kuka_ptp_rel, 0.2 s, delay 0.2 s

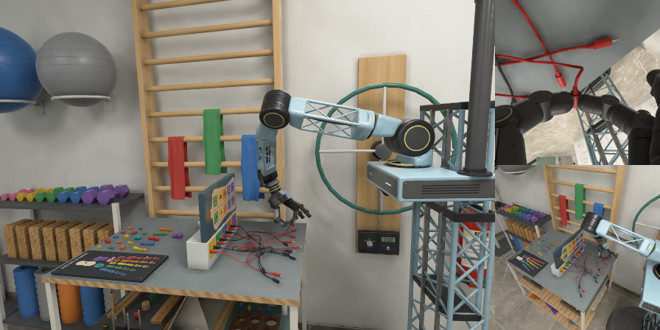R joints -4 73 -49 103 -130 -59 -105, 485 -302 867, -42 12 -90, -76 -59 27, 4, tips 0 -17 159, 30 95 176, 0 10 160, -30 95 176. Torso joints 664. Camera 542 1211 1394, 10 -98 -15, -99 -10 -4

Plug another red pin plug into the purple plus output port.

PTP_REL {A1 -0.53, A2 -0.44, A3 1.49, A4 0.29, A5 -4.46, A6 3.64, A7 -10.02}
GRIP(0.0)
